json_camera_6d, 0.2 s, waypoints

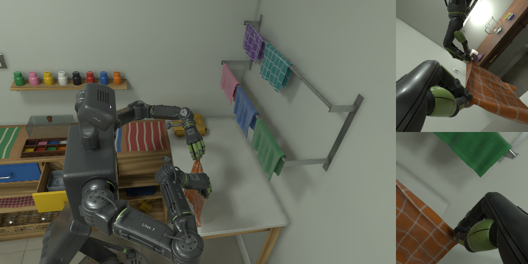R 22 245 1205, 24 70 67, 92 -39 8, 0, tips 13 38 125, 18 46 124, 4 47 125, -13 47 122, -28 49 109. L -13 119 1371, 26 95 15, -8 -13 99, 0, tips 14 -44 124, 23 -47 125, 4 -51 127, -13 -47 122, -27 -49 109. Base. Camera 1383, 10 -79 -60
{"right": {"position": [0.022, 0.245, 1.205], "rotation": [-0.311, -0.598, 0.739, 0.920, -0.385, 0.076], "gripper": 0.000, "thumb": [0.013, 0.038, 0.125], "index": [0.018, 0.046, 0.124], "middle": [0.004, 0.047, 0.125], "ring": [-0.013, 0.047, 0.122], "little": [-0.028, 0.049, 0.109]}, "left": {"position": [-0.013, 0.119, 1.371], "rotation": [-0.961, 0.271, -0.045, -0.084, -0.132, 0.988], "gripper": 0.000, "thumb": [0.014, -0.044, 0.124], "index": [0.023, -0.047, 0.125], "middle": [0.004, -0.051, 0.127], "ring": [-0.013, -0.047, 0.122], "little": [-0.027, -0.049, 0.109]}, "base": [0.000, 0.000, 0.000]}

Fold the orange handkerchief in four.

{"right": {"position": [0.030, 0.246, 1.209], "rotation": [-0.297, -0.601, 0.742, 0.924, -0.378, 0.064], "gripper": 0.000, "thumb": [0.018, 0.062, 0.115], "index": [0.019, 0.036, 0.120], "middle": [0.005, 0.041, 0.123], "ring": [-0.013, 0.047, 0.122], "little": [-0.028, 0.049, 0.109]}, "left": {"position": [-0.007, 0.121, 1.375], "rotation": [-0.929, 0.369, 0.034, -0.017, -0.134, 0.991], "gripper": 0.000, "thumb": [0.017, -0.064, 0.115], "index": [0.020, -0.037, 0.120], "middle": [0.005, -0.041, 0.122], "ring": [-0.013, -0.048, 0.122], "little": [-0.027, -0.049, 0.109]}, "base": [0.000, 0.000, 0.000]}
